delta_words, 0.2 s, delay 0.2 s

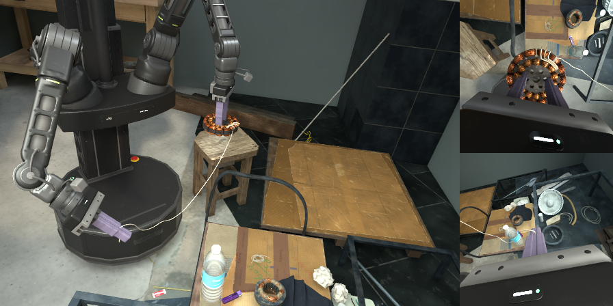R -207 678 631, 78 63 -3, -3 0 -100, 0. L 20 588 1133, 0 100 0, -28 0 -96, 42. Camera 1212, 5 54 84, 100 -9 0

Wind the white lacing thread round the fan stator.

R right 45 up 91 away 9 ccw 1 tipleft 1 L right 35 down 44 away 31 ccw 2 open 15
